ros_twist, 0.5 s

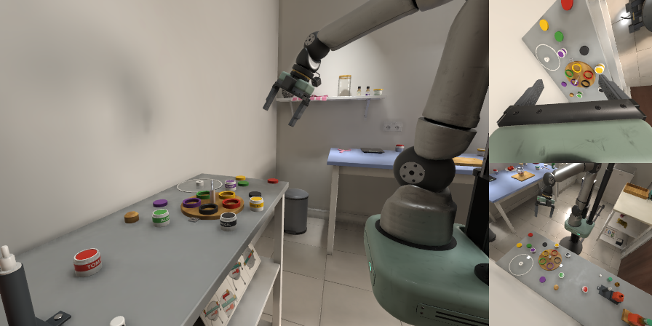R 413 -111 281, 48 5 -88, -81 40 -42, 110. Base. Camera 228 657 288, 36 -91 -21, -93 -37 -1

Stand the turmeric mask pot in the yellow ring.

twist: {linear: {x: 0.001, y: 0.124, z: -0.046}, angular: {x: -0.92, y: 0.00, z: 1.66}}
gripper: {position: 0.110}
cmd_vel: {linear: {x: 0.000, y: 0.000}, angular: {z: 0.000}}
